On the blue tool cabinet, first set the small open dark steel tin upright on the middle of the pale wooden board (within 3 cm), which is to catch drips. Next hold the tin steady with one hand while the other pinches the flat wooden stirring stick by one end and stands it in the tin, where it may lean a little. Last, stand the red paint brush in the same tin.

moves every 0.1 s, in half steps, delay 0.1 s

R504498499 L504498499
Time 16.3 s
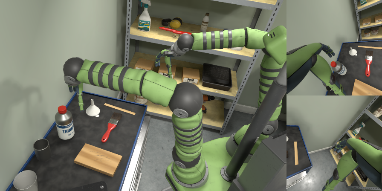C540 R548684519500600500456500590118t515472641i523610644m506610644e655613479 L449673441500600500544500410118t515527641i523390644m506390644e544613380

L503500495502498500500
L500506492506492501500
L496514482510482500500
L492524473516474500500
L489532463520468499500
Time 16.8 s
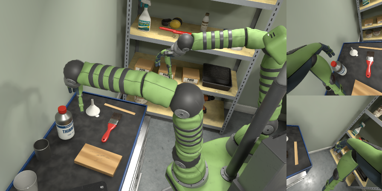C540 R548684519500600500456500590118t515472641i523610644m506610644e655613479 L448675440500600504549503413118t515527641i523390644m506390644e546613379

L489536462525464500500
L487536462524462498500
L487536464524462498500
L487536464524464498500
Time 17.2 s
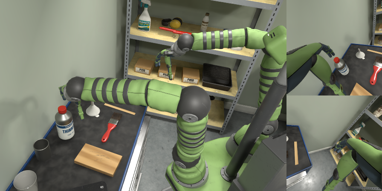C540 R548684519500600500456500590118t515472641i523610644m506610644e655613479 L445682434499598519567515428118t515527641i523390644m506390644e550613376

L489538464525464500500
L489538464525462500500
L487540464523462501500
L488538466523462501500
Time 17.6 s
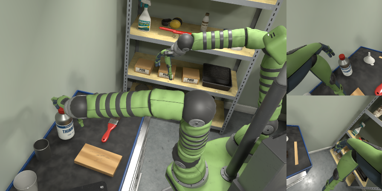C540 R548684519500600500456500590118t515472641i523610644m506610644e655613479 L442689428493594533582524448118t515527641i523390644m506390644e553614371

L488538466522464499500
L488538468524464498500
L486538468525462500500
L487534470523464501500
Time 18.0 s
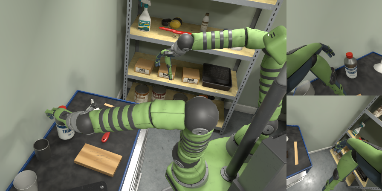C540 R548684519500600500456500590118t515472641i523610644m506610644e655613479 L439696423485589544592529472118t515527641i523390644m506390644e553618363

L490532474518470500500
L493528479516474498500
L493532481516474498500e474604366
L491536478518470498500e464632356
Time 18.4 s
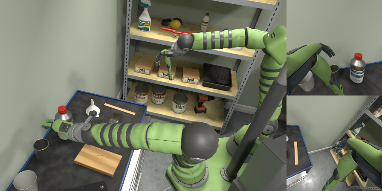C540 R549684519500600500456500590118t515472641i523610644m506610644e655613479 L436702419476583551595531494118t515527641i523390644m506390644e550630343

L486544477522466499500e456644369
L484544477522464499500e453638396
L483542481523462501500e455626422
L481542482522462499500e453616441
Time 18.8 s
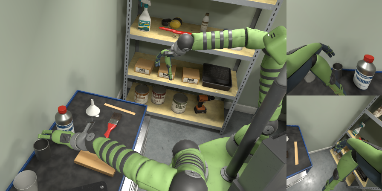C540 R548684519500600500456500590118t515472641i523610644m506610644e655613479 L433709415466576556594529518118t515527641i523390644m506390644e542655322

L480542484525462500500e453606458
L478542487525462500500e450596471
L479544491525462500500e446588482
L478544495522462499500e441580494
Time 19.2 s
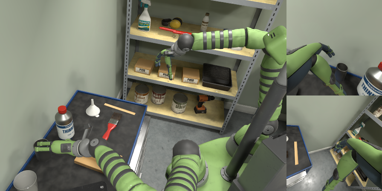C540 R549684519500600500456500590118t515472641i523610644m506610644e655613479 L428717412453567557587524544118t515527641i523390644m506390644e534673316

L478540501522464499500e437572503
L477538508522466499500e431568514
L480530511518470500500
L484522512514478499500
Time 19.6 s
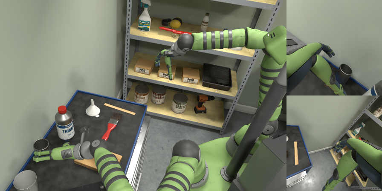C540 R549684519500600500456500590118t515472641i523610644m506610644e655613479 L423724412441559555575515565118t515527641i523390644m506390644e522686317

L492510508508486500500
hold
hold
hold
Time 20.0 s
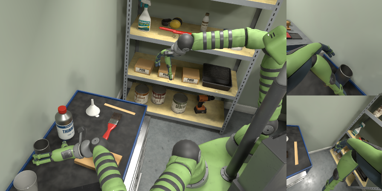C540 R549684519500600500456500590118t515472641i523610644m506610644e655613479 L421726413437557553569511571118t515527641i523390644m506390644e518688318

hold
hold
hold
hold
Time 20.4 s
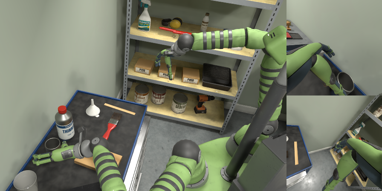C540 R549684519500600500456500590118t515472641i523610644m506610644e655613479 L421726413437557553569511571118t515527641i523390644m506390644e518688319

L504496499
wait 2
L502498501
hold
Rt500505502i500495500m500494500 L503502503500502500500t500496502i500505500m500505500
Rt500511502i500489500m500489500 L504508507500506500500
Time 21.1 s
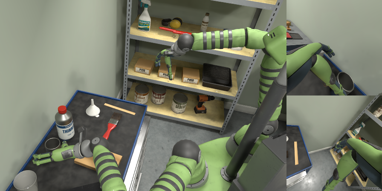C540 R549684519500600500456500590118t515472641i523610644m506610644e655613479 L421726414437557553569511571118t515527641i523390644m506390644e518688319

Rt500512502i500488500m500488500 L503518514500514500500i500505500m500505500
Rt500508503i500488500m500488500 L503526520500526500500t500494501i500505500m500505500
Rt500509500i500495500m500495500 L500530525500534500500t500494500i500505500m500505500e515528486
Rt500504499i500495500m500495500 L499534529500540500500t500495500i500505500m500505500e515530486
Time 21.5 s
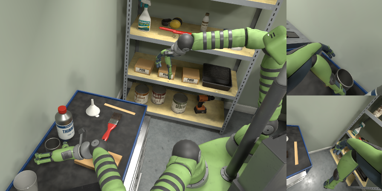C540 R548684519500600500456500590095t515485645i523595644m506595644e655613479 L421730417443557559577511563108t515520643i523398644m506397644e520691317

Rt500505498i500496500m500496500 L495534532500542500500t500496500i500505500m500505500e510526489
Rt500499502i500495500 L493534532500542500500t499497502i500505500m500505500
Rt500497500i500499500 L491532533500534500500t500495500i500505500m500505500
Rt500503498 L492530535500522500500t500497499i500505500m500505500
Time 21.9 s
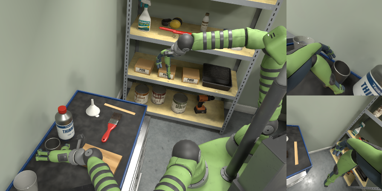C540 R549684519500600500456500590086t515489646i523590644m506591644e655613479 L421736423460557571590511542096t515515644i523404644m506404644e520694316

Rt500502500i500498500m500499500 L493526532t500498499i500505500m500505500
Rt500510502i500494500m500497500 L496522526t500498500i500505500m500505500
Rt500503498i500501500m500501500 L496514519i500505500m500505500
Rt500502499i500499500m500499500 L499508513500500500500t500496498i500505500m500505500
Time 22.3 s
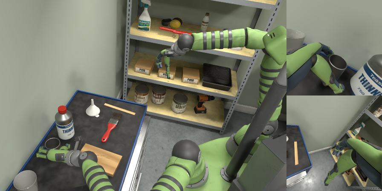C540 R548684519500600500456500590079t515493647i523586644m506589644e655613479 L420741429465557574593511536089t515514645i523411644m506410644e516698318

Rt500498497i500504500m500501500 Lt500495499i500505500m500505500
Ri500502500m500501500 Lt500496500i500505500m500505500
L502498500t500501500i500505500m501500500
Lt500499500i500501500m500501500
